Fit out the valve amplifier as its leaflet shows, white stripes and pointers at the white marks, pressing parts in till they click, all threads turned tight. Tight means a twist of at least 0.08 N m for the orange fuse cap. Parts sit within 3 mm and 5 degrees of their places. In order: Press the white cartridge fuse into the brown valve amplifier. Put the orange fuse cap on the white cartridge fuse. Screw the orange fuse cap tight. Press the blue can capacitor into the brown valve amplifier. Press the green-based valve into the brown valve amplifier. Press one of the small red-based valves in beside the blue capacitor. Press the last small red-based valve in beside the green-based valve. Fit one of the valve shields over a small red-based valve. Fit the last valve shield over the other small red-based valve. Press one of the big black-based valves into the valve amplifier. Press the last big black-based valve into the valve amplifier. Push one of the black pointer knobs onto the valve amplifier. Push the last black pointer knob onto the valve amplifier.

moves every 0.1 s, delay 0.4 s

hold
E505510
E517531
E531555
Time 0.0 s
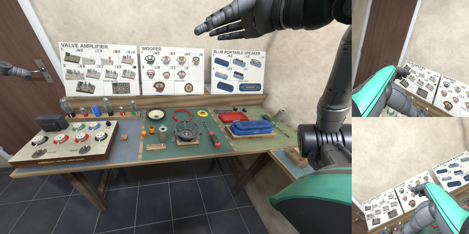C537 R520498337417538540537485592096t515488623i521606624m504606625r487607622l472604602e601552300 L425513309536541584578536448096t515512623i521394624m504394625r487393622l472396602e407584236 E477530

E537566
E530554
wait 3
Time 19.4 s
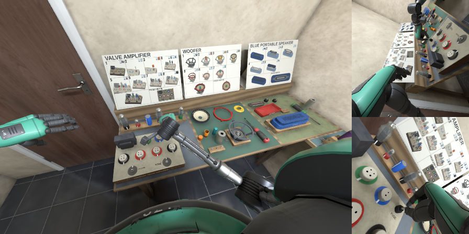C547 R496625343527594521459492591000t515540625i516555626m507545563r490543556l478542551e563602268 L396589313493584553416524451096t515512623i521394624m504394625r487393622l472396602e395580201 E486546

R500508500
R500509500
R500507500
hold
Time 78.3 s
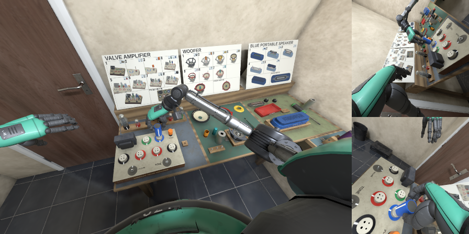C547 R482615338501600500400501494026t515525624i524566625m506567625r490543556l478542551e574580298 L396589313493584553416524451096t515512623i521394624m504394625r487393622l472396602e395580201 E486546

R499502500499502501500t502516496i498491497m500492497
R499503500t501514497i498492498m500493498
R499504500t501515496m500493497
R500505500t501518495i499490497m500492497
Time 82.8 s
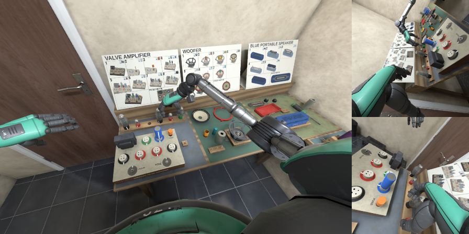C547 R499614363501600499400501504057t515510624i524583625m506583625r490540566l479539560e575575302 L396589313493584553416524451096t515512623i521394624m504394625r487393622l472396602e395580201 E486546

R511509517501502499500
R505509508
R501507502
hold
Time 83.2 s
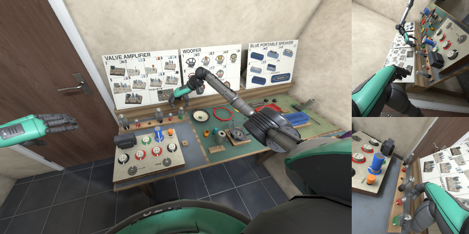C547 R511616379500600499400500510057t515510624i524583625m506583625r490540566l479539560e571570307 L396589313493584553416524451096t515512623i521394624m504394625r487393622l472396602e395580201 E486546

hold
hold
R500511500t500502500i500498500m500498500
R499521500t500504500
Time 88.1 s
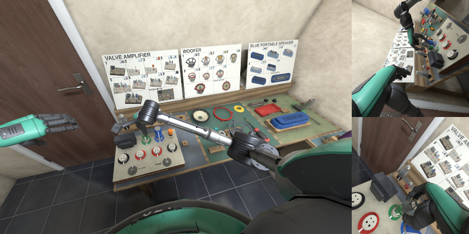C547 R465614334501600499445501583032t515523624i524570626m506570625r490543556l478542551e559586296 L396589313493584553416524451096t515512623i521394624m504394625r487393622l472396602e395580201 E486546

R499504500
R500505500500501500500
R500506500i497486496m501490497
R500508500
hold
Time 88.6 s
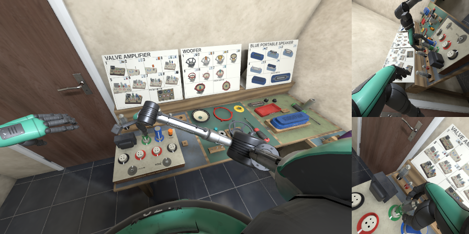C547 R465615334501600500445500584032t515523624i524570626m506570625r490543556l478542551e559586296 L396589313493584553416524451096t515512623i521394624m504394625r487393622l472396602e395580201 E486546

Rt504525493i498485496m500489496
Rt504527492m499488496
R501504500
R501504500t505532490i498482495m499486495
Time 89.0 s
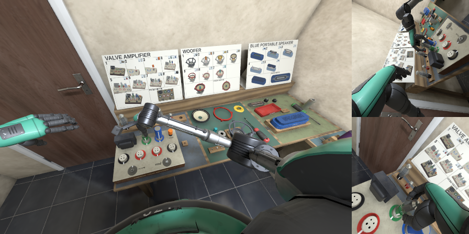C547 R465617334500600500446500584032t514523624i523570625m507570625r490543556l478542551e559587295 L396589313493584553416524451096t515512623i521394624m504394625r487393622l472396602e395580202 E486546

R501507500t506539485i497478493m500482493
R500510500t506540484
R501513500t506540483i497478492
R501512501
R501513501
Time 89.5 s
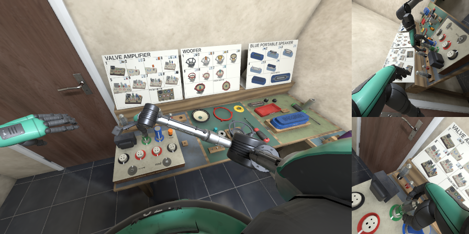C547 R465617334500600500446500584031t515523624i524569625m506569625r490543556l478542551e559587295 L396589313493584553416524451096t515512623i521394624m504394625r487393622l472396602e395580202 E486546

R501513500
hold
hold
R501505501t503521494i498489497m500490497
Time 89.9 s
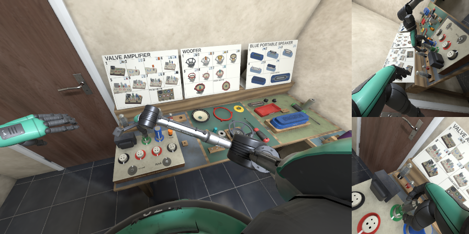C547 R464618335500600501445500584031t514523624i524569625m506569625r490543556l478542551e559587295 L396589313493584553416524451096t515512623i521394624m504394625r487393622l472396602e394580202 E486546

R501502501t500499500i500499500m500499500
R501501500i500501500m500501500
R501501500t500499500i500502500m500502500
Rt500499500i500502500m500502500
Rt500499500i500502500m500502500
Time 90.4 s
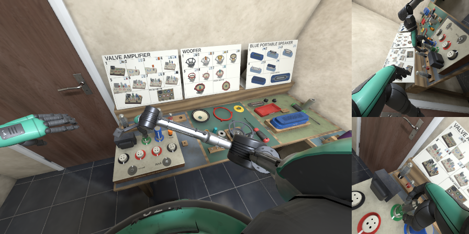C547 R464619334500600500445500584031t514523624i524569625m506569625r490543556l478542551e559587295 L396589313493584553416524451096t515512623i521394624m504394625r487393622l472396602e394580202 E486546

Rt500493500i500508500m500508500r500498503l501498502
Rt501492500i500509500m500508500r500497504l501498503
Rt501495500i500506500m500506500r500498506l500498506
hold
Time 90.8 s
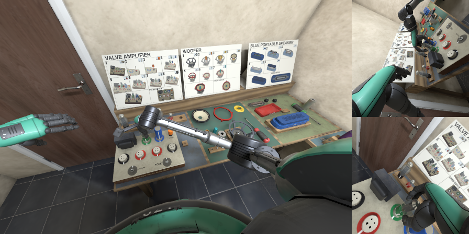C547 R465619334501600500446500584037t514520624i524572625m506572625r490543556l478542551e559587294 L396589313493584553416524451096t515512623i521394624m504394625r487393622l472396602e395580201 E486546

R500496500t500504500i500499500m500499500r500500506l500500505
R500489500t501514499i499494499m500494499r500500503l501500502
R499479500500499500500t500503500i500498500m500498500r500500502l501500502
R499471500500498500500t500505500i500497500m500498500l501500500e497490510
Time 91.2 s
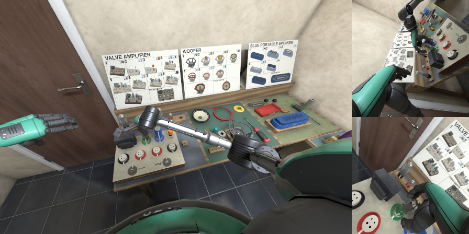C547 R465620334501600500446500584052t515513624i524580625m506580625r490540560l478539555e560587294 L396589313493584553416524451096t515512623i521394624m504394625r487393622l472396602e395580201 E486546

R498463503500496500500t501517497i499490499m500491499r500500498l500500498
R496456508500493500500t502529492i499484497m499486496r500500497l501500497
R491467516500491500500t499492501i500502500m500502501r500500501l500500501
R484492527500491499500l500500502
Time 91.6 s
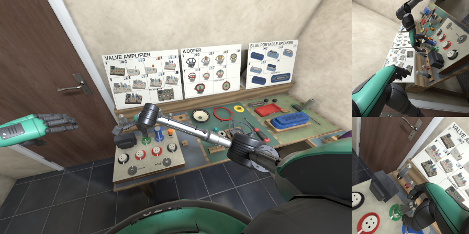C547 R465615334500600500445500584040t515521624i524577625m506576624r490540565l479539559e559586295 L396589313493584553416524451096t515512623i521394624m504394625r487393622l472396602e395580201 E486546

R480516533500492500500t499480504
R480529533500492500500
R482536531500492500500
R482537530500491501500
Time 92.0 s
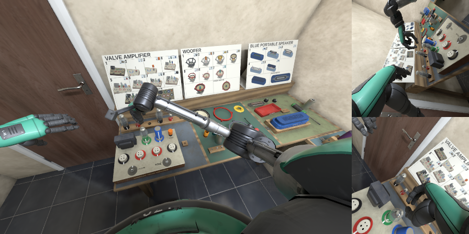C547 R463600338500600500438500579014t516538620i523566624m506568623r490540564l479539558e556580301 L396589313493584553416524451096t515512623i521394624m504394625r487393622l472396602e395580201 E486546

R482535530501492501500
R482531530501492501500
R484527527501493501500
R486523523501495501500
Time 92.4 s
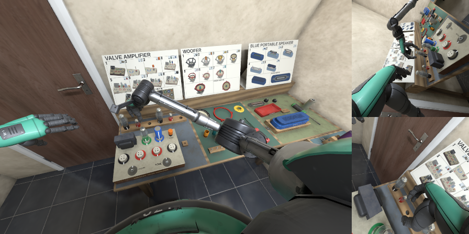C547 R455610351502600499429502571042t515518624i523575625m506576625r490540566l479539559e548578303 L396589313493584553416524451096t515512623i521394624m504394625r487393622l472396602e395580201 E486546

R491518515501496501500
R496514507e491493501
R500510502
R501504501501500500500
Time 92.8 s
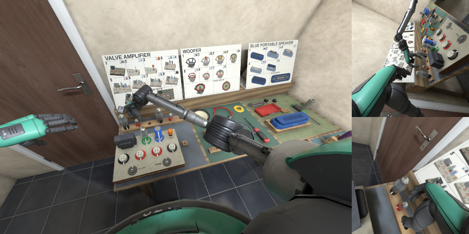C547 R448623363502600499422502562043t515518624i523575625m506576625r490540566l479539559e537574303 L396589313493584553416524451096t515512623i521394624m504394625r487393622l472396602e395580201 E486546

R500501500
hold
hold
hold
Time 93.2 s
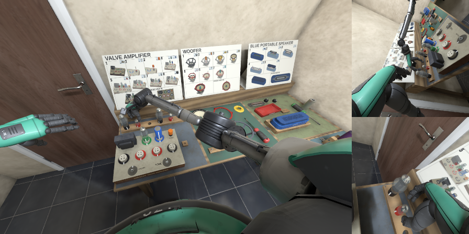C547 R446629367501600500419501559043t515518624i523575625m506576625r490540566l479539559e532571304 L396589313493584553416524451096t515512623i521394624m504394625r487393622l472396602e395580201 E486546

R500511500t500504500i500498500m500497500e499500500
R500521500t500506499i500499500m500498499e496499500
R500520500t501518496i500493499m500492497r500500498l500500498e496498499
R500511500500500501500t500501500i500497500m500497500r500500501l501500500e497498500
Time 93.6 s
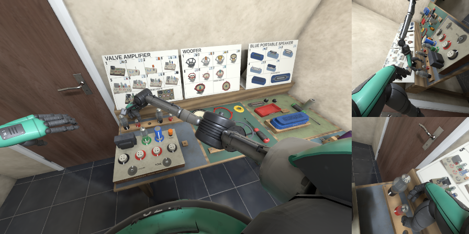C547 R446629367501600500419501559043t515518624i523575625m506576625r490540566l479539559e532571304 L396589313493584553416524451096t515512623i521394624m504394625r487393622l472396602e395580201 E486546

R500505500t501509499i500495500m500495500r500500499l501500500
Rt499493502i500501501m500502502r500500501l500500501
Rm500502501
hold
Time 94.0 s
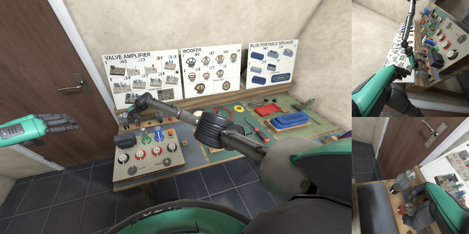C547 R446636367501600500419501559026t516529622i523571624m506570624r490540565l478539558e530570303 L396589312493584553416524451096t515512623i521394624m504394625r487393622l472396602e395580201 E486546

Rt500497500
Rt500503500i500497500m500497500
R501500500t500506500i500491500m500491500
Rt500505500i500495500m500495500
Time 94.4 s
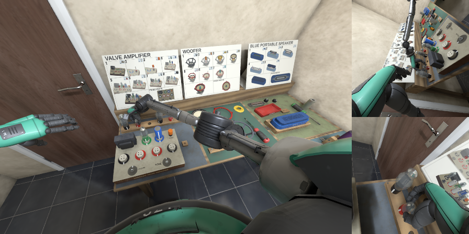C547 R445637367500600500419500559030t515525624i523571625m506571625r490540566l479539559e530570303 L396589313493584553416524451096t515512623i521394624m504394625r487393622l472396602e395580201 E486546

Rt500505500i500494500m500494500
Rt501500500i500498500m500498500
Rt501510497i499494498m500494497r500500499l501500499
Rt502522493i499490496m499490495r500500497l501500497
Rt503529489i498487495m499487494
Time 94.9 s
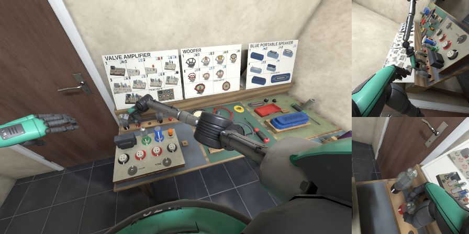C547 R446637367500600500419500559022t515527624i524565626m506565626r490540566l478539559e530570303 L396589313493584553416524451096t515512623i521394624m504394625r487393622l472396602e395580201 E486546

R500498500r500500497l501500497e501496503
R500492500t503528489i498486495m500487494r500500497e505494506
R501484501r500500497l500500498e508493508
R502475499500499500500r500500497l500500498
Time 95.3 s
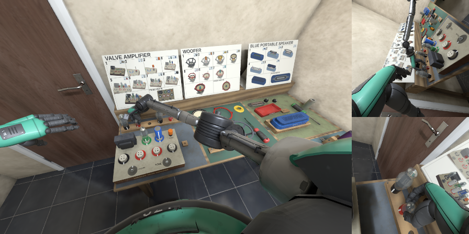C547 R446637367500600500419500559018t515530624i524562625m506563625r490540564l479539557e530570303 L396589313493584553416524451096t515512623i521394624m504394625r487393622l472396602e395580201 E486546

R505467498500498500500
R512461493500497500500r500501497l500501498
R521460488499496500500
R531465482499496500500
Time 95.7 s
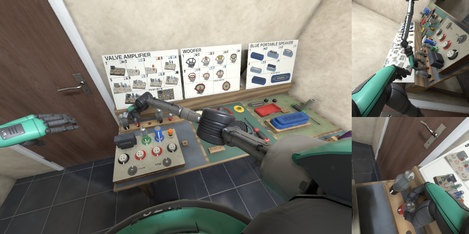C547 R446633367500600500419500559017t515530624i524562625m507563625r490540560l479539555e532568305 L396589313493584553416524451096t515512623i521394624m504394625r487393622l472396602e395580201 E486546

R536472476499496500500r500501499l500501499
R537476472499496499500
R535475469499495499500
R531474467499495499500r499501499l500501499
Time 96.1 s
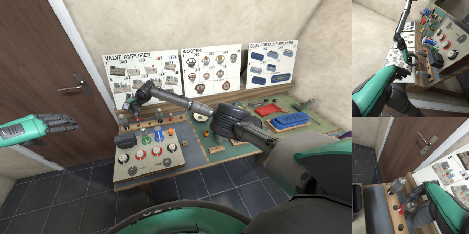C547 R452617364500600500417500555017t515530624i524562625m507563625r490541557l479540552e543567309 L396589313494584553416524451096t515512623i521394624m504394625r487393622l472396602e395580201 E486546

R528474465499496500500
R525473463499496500500
R522475460499496499500
R519480456499496499500
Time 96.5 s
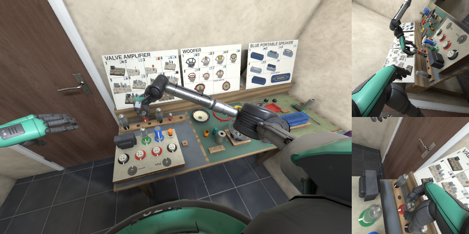C547 R466606352500600501414500550017t515530624i524562625m507563625r490541557l478541552e563567310 L396589313493584553416524451096t515512623i521394624m504394625r487393622l472396602e395580201 E486546

R516488455499496499500
R512508460499495500500
R507527468499495500500
R504540479499496500500
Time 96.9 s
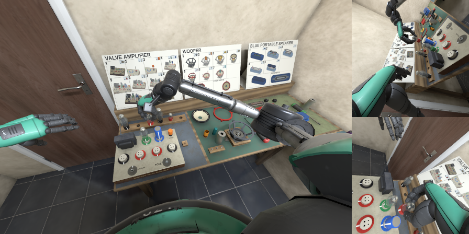C547 R476596336500600501411500546017t515530624i524562625m507563625r490542556l478542551e576566307 L396589313493584553416524451096t515512623i521394624m504394625r487393622l472396602e395580201 E486546

R502542488499497499500
R501538495499497499500
R500531498
R500521499500498501500
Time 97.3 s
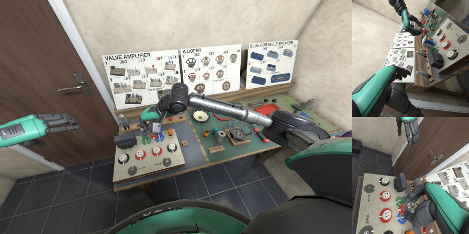C547 R480601321500600500408500540017t515530624i524562625m507563625r490542556l478542551e584568303 L396589313493584553416524451096t515512623i521394624m504394625r487393622l472396602e395580202 E486546

R500513499t505528489r500501500
R500506500500500500500
hold
R500500500
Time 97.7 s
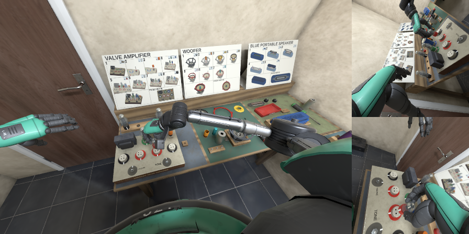C547 R480616319501600499407501537017t515530624i524562625m507563625r490542556l478542551e586573298 L396589313493584553416524451096t515512623i521394624m504394625r487393622l472396602e395580201 E486546

hold
hold
R501501500501501500500
R501503500
R500504500501501500500
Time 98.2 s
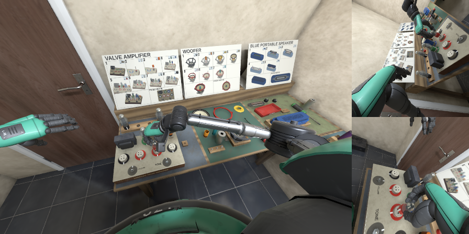C547 R480618319501600499407501536017t516530624i524562625m507563625r490543556l478542551e586574297 L396589313493584553416524451096t515512623i521394624m504394625r487393622l472396602e395580201 E486546

R500505500
R500507500
R500508500
hold
hold
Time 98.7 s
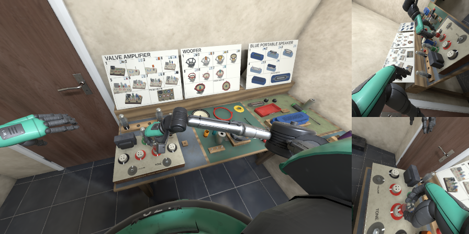C547 R481619319501600500407500537017t516530624i524562625m507563625r490543556l478542551e586575297 L396589313493584553416524451096t515512623i521394624m504394625r487393622l472396602e395580201 E486546

hold
R500507500t504532486i496483494m498485494
R501510500t505537482i496480492m498482492
R501510500t505538481
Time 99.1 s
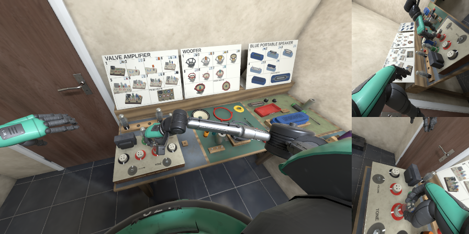C547 R480621319500600501407500538017t516530624i524562625m507563625r490543556l478542551e586575297 L396589313493584553416524451096t515512623i521394624m504394625r487393622l472396602e395580202 E486546

R501511501m499481491
R501512501i497479492
R501513501
hold
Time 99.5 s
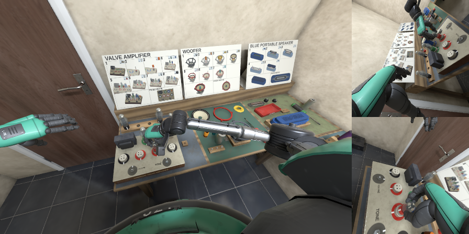C547 R480622319500600501407500537016t515531624i523563625m506563625r490543556l478542551e586576296 L396589313493584553416524451096t515512623i521394624m504394625r487393622l472396602e395580202 E486546

R501509501
hold
hold
R501505501t503520493i497491497m502490496
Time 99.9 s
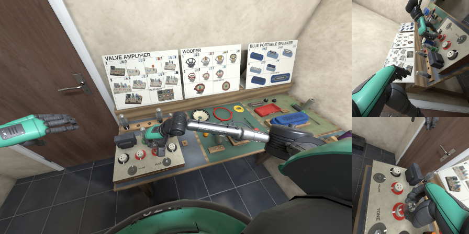C547 R480624319500600501407500537014t514532623i525561625m503562625r490543556l478542551e586576296 L396589313493584553416524451096t515512623i521394624m504394625r487393622l472396602e394580202 E486546

R501501501t500501500i500500501m500499500
R501500502t500499500i500501500m500501500
Rt500499500i500501500m499501500
R501501501t500499499i500502499m499502499
Rt500499500i500502500m499502500
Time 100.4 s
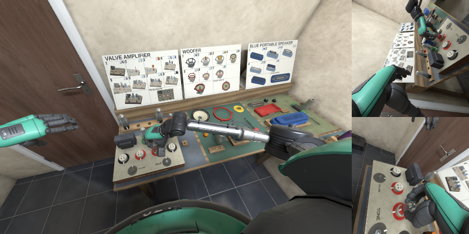C547 R480624319500600501407500537015t514532623i525561625m503563625r490543556l478542551e586576296 L396589313493584553416524451096t515512623i521394624m504394625r487393622l472396602e394580202 E486546

Rt500492500i500509499m501508500r500499502l500499503
Rt501492501i499511500m503507501r500498506
Ri498507500m503505500r500499505l501498506
R500499500i498502500m502502500l500499503
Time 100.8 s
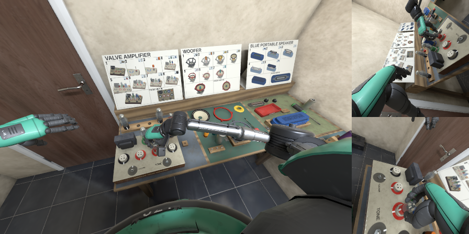C547 R481623319501600501407500537020t514529623i526564625m502565625r490543556l478542551e586576296 L396589313493584553416524451096t515512623i521394624m504394625r487393622l472396602e395580201 E486546

R500493500t500497500i499502500m501504500r500500502l500500503
R500485500m501503500r500500502l500500502
R500475501500501500500r500500502
R501468504500502500500r500500502l501500501
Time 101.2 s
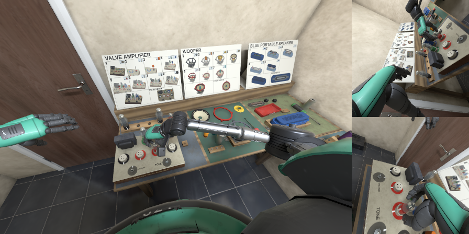C547 R481624319501600501407500538036t514521624i525574625m505572625r490541561l478540555e586576296 L396589313493584553416524451096t515512623i521394624m504394625r487393622l472396602e395580201 E486546

R504468518500503500500l501500501
R508473534500504500500r500500501
R512485546499505500500r500499501l500499501
R513497551499505500500e501488507
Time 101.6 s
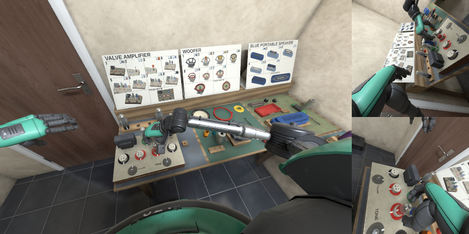C547 R481618319501600501407500538042t514519624i524576625m506575625r490541564l478540558e586575297 L396589313493584553416524451096t515512623i521394624m504394625r487393622l472396602e395580201 E486546

R514504554500505500500r500499501
R514506554500505500500
R513507553500505500500
R513507553501505501500
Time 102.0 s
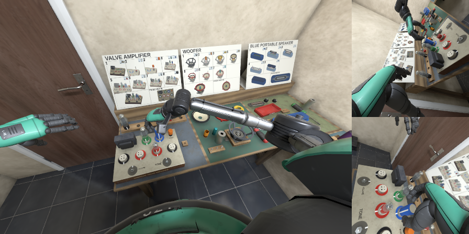C547 R484607331501600501410500543042t514519624i524576625m506576625r490541565l479539559e586570301 L396589313493584553416524451096t515512623i521394624m504394625r487393622l472396602e395580201 E486546

R514508553501505500500
R513510552501505500500
R511518544500505500500
R509528534501504500500
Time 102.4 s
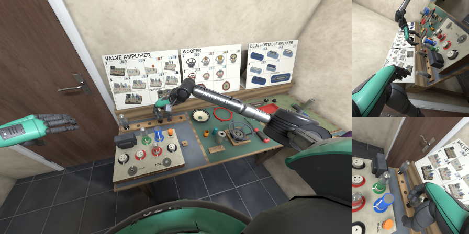C547 R489610353501600499413501549042t514518624i524576625m506576625r490540566l478539560e584567303 L396589313493584553416524451096t515512623i521394624m504394625r487393622l472396602e395580201 E486546

R506533520501504500500
R503532509501503500500
R500524503501502500500
R500516501
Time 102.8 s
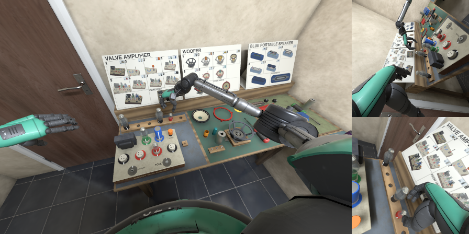C547 R495615374501600499417501555042t514518624i524576625m506576625r490540566l478539560e578567306 L396589313493584553416524451096t515512623i521394624m504394625r487393622l472396602e395580201 E486546

R500508500
R500503499
hold
hold
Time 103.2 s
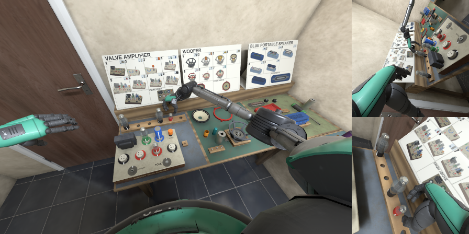C547 R497627380501600500419501559042t514518624i524576625m506576625r490540566l478539560e573570306 L396589313493584553416524451096t515512623i521394624m504394625r487393622l472396602e395580201 E486546

R499510500500501500500t501501500i500499500m500499500
R498520500t501504500i500496500m500496500
R499520499
R500512500t500504500i500498500m500498500
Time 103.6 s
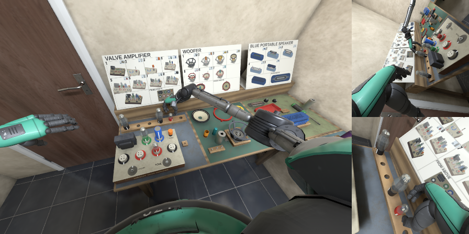C547 R497629380501600500419501559042t514518624i524576625m506576625r490540566l478539560e573571306 L396589313493584553416524451096t515512623i521394624m504394625r487393622l472396602e395580201 E486546

R500506500t501517497i499493499m500493498r500501498l501501498
Rt500502500i500499500m500498500r500501500l501500500
Rt501511497i499493499m500494498r500500498l501500499
Rt499491502i501503501m500503501r500500501l500500501
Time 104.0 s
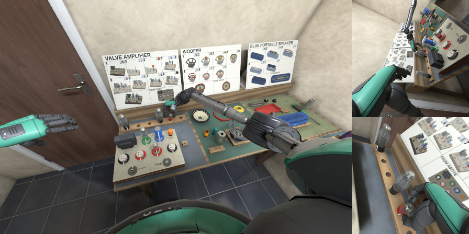C547 R497635380501600500420501560036t515521624i524573625m506572625r490540566l478539560e571573305 L396589313493584553416524451096t515512623i521394624m504394625r487393622l472396602e395580201 E486546

R500499500l500500501
Rt499491502
Rt500497500i500501500
Rt500504500i500498500m500499500
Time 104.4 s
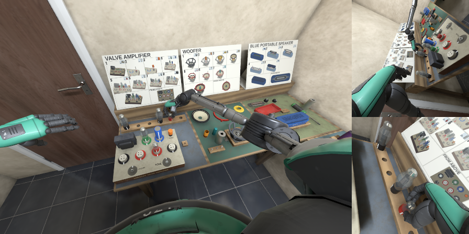C547 R496637380501600500420501560023t516530623i523568625m506568624r490541565l479539559e570573305 L396589313493584553416524451096t515512623i521394624m504394625r487393622l472396602e395580201 E486546

Rt500507500i500492500m500493500
R501500500i500490500m500490500
Rt500506500i500494500m500495500
Rt500501500m500499500
